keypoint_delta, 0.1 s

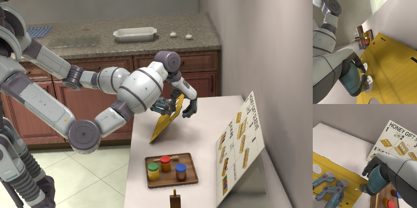R 50 782 1462, -31 94 16, 93 34 -17, 30, tips 21 33 153, 30 82 155, 6 85 154. L 27 832 1563, 91 34 -25, 24 5 97, 1, tips 24 -42 134, 27 -71 136, 9 -56 80. Camera 1815, -3 45 89, 100 7 0

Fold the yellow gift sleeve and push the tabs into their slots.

R495515502504501500496498501t500501500i500499499m500499500 L500500500499500495501501504t502489495i502511494m500500500
